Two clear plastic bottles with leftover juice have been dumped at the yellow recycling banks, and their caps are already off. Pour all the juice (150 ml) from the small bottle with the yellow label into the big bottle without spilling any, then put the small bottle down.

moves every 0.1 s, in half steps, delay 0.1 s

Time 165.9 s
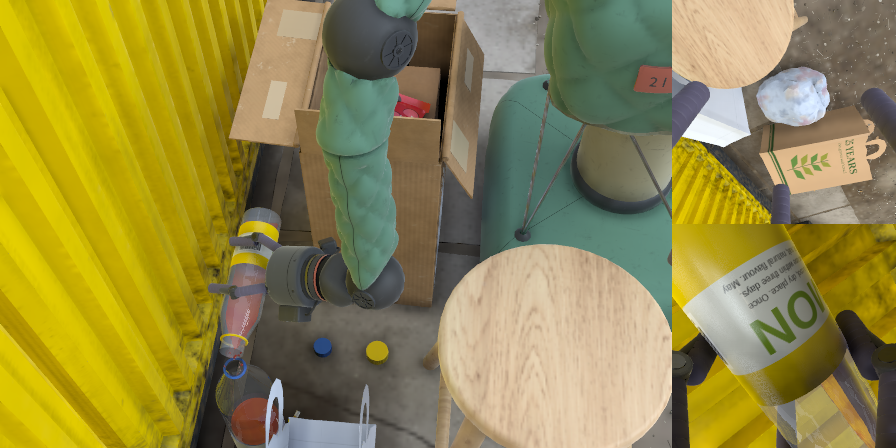C557 R447772405415542531542591492077e500663415 L575680339500600500599500487102e628573392

R500494500
hold
hold
R500494500503500500500
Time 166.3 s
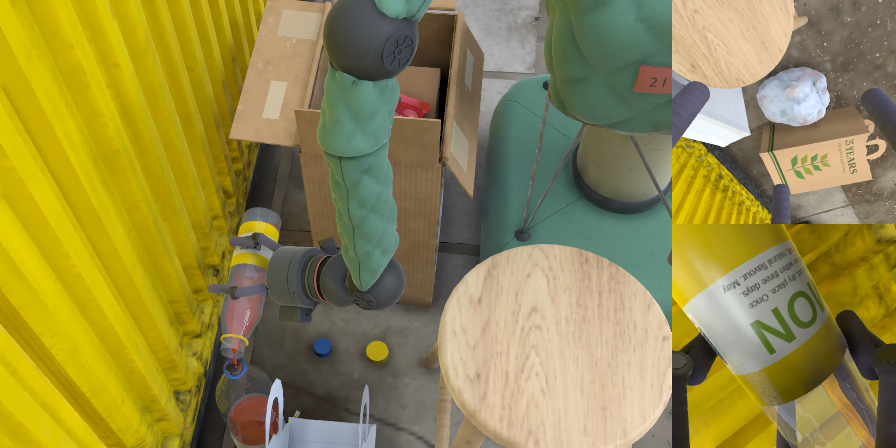C557 R447772405415542531542591492077e500663415 L575680339500600500599500487102e628573392

R502492501
hold
hold
hold
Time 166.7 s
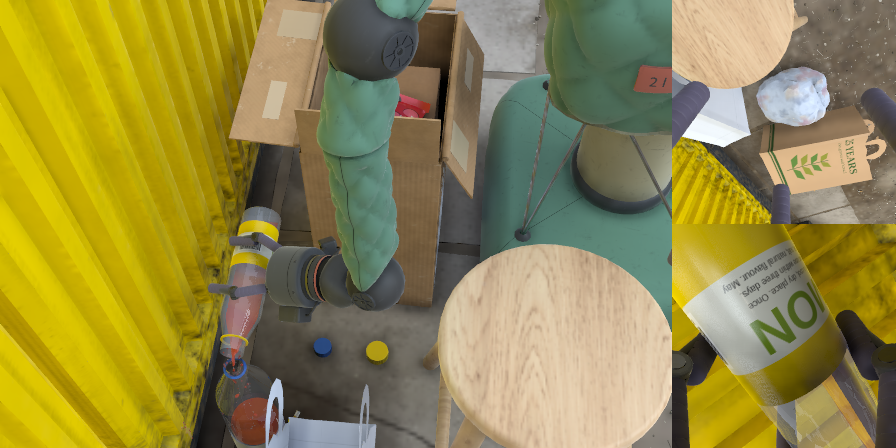C557 R447771405415542532542591493077e500663414 L575680339500600500599500487102e628573392

hold
R502494501
R500494500503500500500
hold
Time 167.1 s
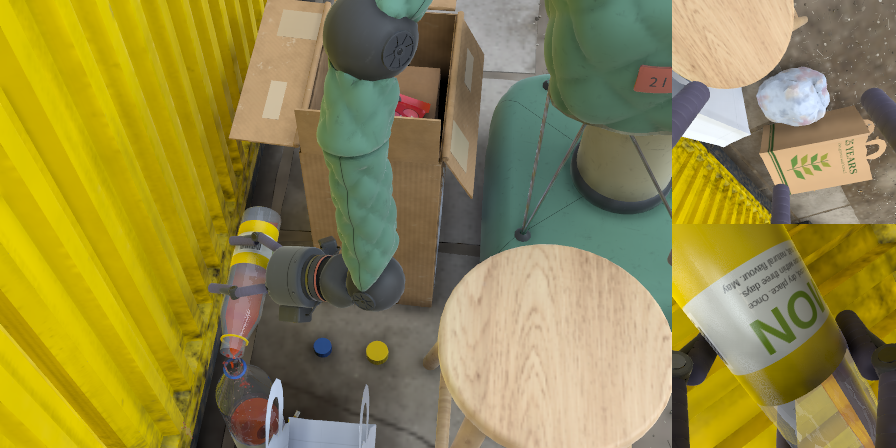C557 R447771405415541532542591494077e500663414 L575680339500600500599500487102e628573392

R500494500
R502494501
hold
R502494501
